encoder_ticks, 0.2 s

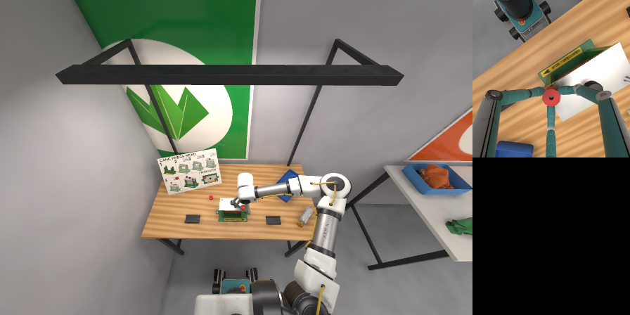R joints 111 31 -117 123 97 -67 62, 471 -57 164, 0 0 -100, 91 42 0, 28, tips 0 -20 198, 18 10 199, -18 10 199. Torso joints 442. Base. Camera 60 -8 1114, 66 -1 -76, -2 -100 0
3313,2403,716,3452,3147,1281,2753,28,0,-20,198,18,10,199,-18,10,199,442,0,0,2048

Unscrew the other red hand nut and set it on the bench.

3301,2406,731,3451,3141,1263,2312,13,0,-10,195,3,2,194,-1,4,193,442,0,0,2048
